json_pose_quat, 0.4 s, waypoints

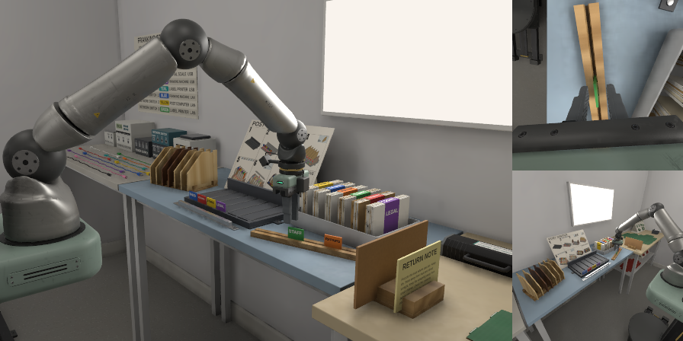R 610 -150 871, 0 0 -100, 95 31 0, 26. Base. Camera -142 -975 1238, 60 77 -21, 79 -61 0
{"arm": {"position": [0.610, -0.150, 0.871], "rotation": [0.001, 0.588, 0.809, 0.000], "gripper": 0.026}, "base": [0.000, 0.000, 0.000]}

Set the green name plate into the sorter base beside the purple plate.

{"arm": {"position": [0.612, -0.167, 0.871], "rotation": [0.001, 0.580, 0.815, 0.000]}}
